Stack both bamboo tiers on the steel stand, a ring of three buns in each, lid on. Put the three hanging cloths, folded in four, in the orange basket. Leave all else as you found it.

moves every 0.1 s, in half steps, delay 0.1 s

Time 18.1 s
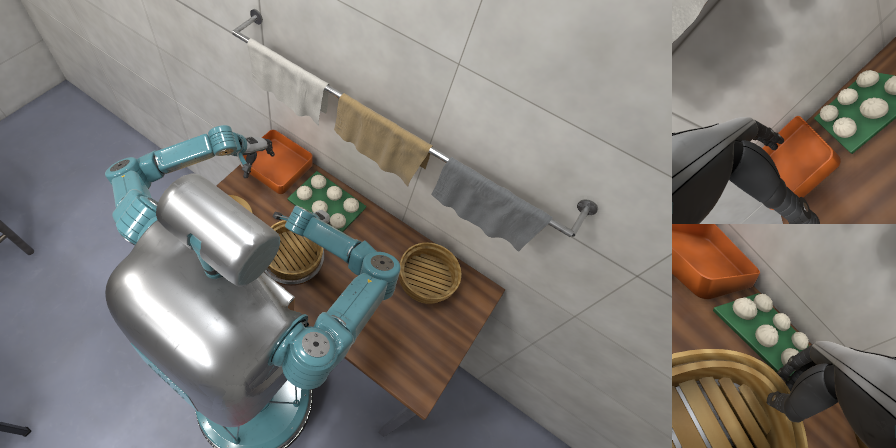C560 R506829427496599491562510578007t520536623i524560625m505557622e545762362 L459804477500600500438500421096t515512623i521394624m504394625e375772435

Rt500499500i501500500m500501500
R502502500t500499500i501501500
Rt499499500i501502500m500502500
Ri501501500
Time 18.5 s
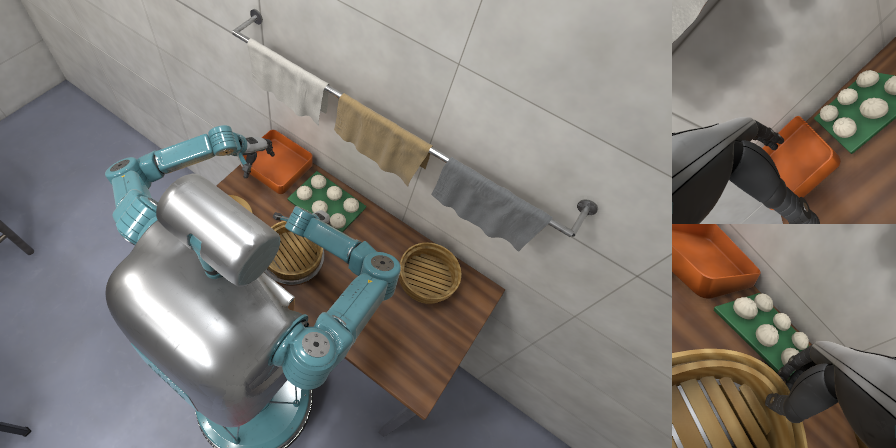C560 R506829426496599491561510578012t520534624i524562625m505558622e545762362 L459804476500600500438500421096t515512623i521394624m504394625e375772435

Rt499498500i501503500m500503501
Rt497493500i500506500m500507501
Rt496491500i498505500m499507502
Rt496495501i497502500
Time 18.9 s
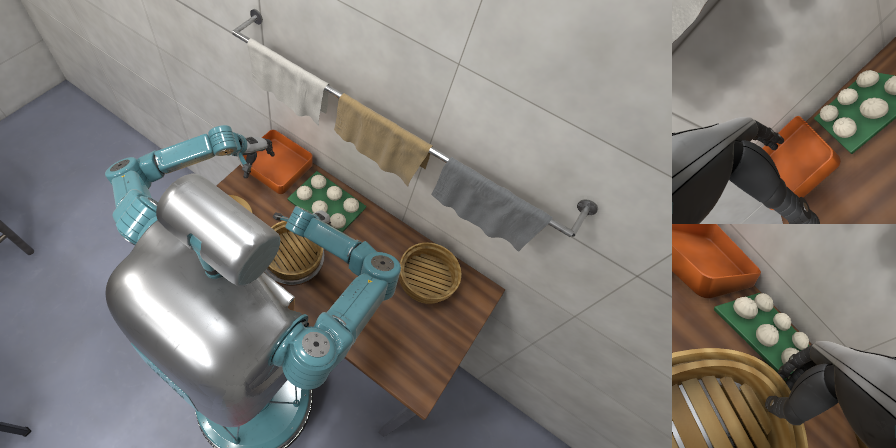C560 R506830426496599491561510578023t518528624i524568625m505564624e545762362 L459804477500600500438500421096t515512623i521394624m504394625e375772435

Rt498496500i497501500m499505501
Rt499496500i498503500m500506501
Rm500505501
hold
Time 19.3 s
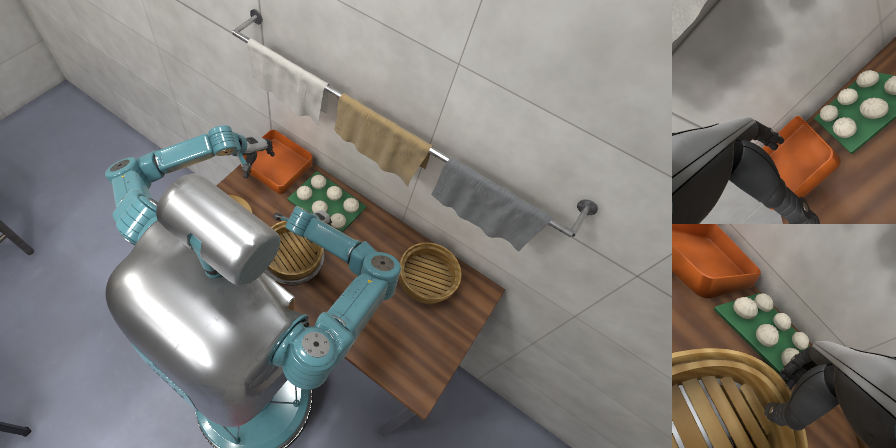C560 R506830427496599491561510578032t515523624i521570625m504570625e545762362 L459804477500600500438500421096t515512623i521394624m504394625e375772435

hold
Rt500500501
hold
hold
